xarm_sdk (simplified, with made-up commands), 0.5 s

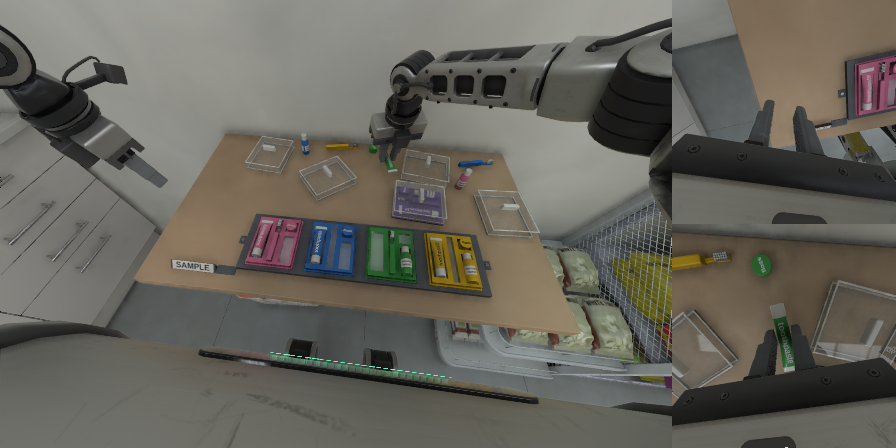R 592 -69 42, 20 2 -98, 28 -96 4, 19. L 368 378 137, 16 -7 -98, -42 -91 0, 26. Base. Head 7 56. Camera 110 9 429, 55 7 -83, 12 -99 0
right.set_servo_cartesian([591.8, -69.3, 42.5, 177.9, -11.3, 16.9])
right.set_gripper_position(150)
left.set_servo_cartesian([367.8, 378.5, 136.7, -180.0, -10.0, -25.1])
left.set_gripper_position(199)
base.move(0.0, 0.0, 0.0)
head.move(6.8, 56.4)

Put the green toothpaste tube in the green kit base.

right.set_servo_cartesian([514.4, -64.9, 68.3, 176.6, -2.3, 64.3])
right.set_gripper_position(136)
left.set_servo_cartesian([367.8, 378.3, 136.7, -179.9, -10.0, -25.1])
base.move(-0.1, 0.0, 0.0)
